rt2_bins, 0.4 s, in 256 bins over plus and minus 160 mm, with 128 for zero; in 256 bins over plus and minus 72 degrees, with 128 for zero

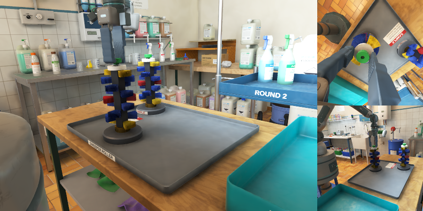R 594 102 262, 1 0 -100, 100 4 1, 42. Camera 15 -298 303, 87 41 -28, 41 -91 -4

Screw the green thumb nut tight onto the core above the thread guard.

0 121 138 128 128 128 210 136
